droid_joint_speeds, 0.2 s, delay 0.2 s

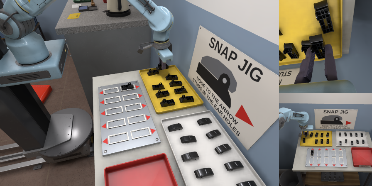R joints 21 56 0 73 -11 54 -40, 666 -231 59, 9 1 -100, -4 100 1, 21. Torso joints 517. Camera 431 -810 442, 16 72 -68, 97 -23 -2

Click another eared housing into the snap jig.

[0.32, -0.34, 0.07, 0.81, 0.14, -0.55, -0.10, 1.00, 0.000]
